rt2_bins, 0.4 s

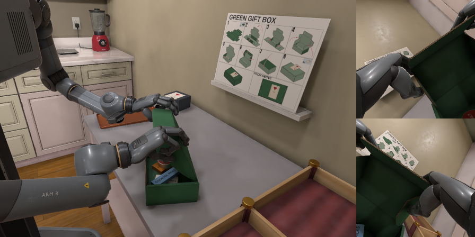R 571 -89 178, 76 31 -56, 52 21 83, 47, tips 16 15 123, 27 80 125, 6 77 124, -13 41 61. L 544 107 178, 81 -10 -57, -57 8 -82, 49, tips 16 -15 123, 27 -81 124, 6 -80 125, -13 -41 62. Base. Camera 559 -601 529, 2 89 -45, 100 0 4

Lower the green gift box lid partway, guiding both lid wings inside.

0 113 125 114 134 111 140 126 127 127 128 128 129 128 128 129 128 128 128 127 113 125 114 125 110 116 126 128 128 128 128 128 128 128 129 128 128 129 130 128 128 128
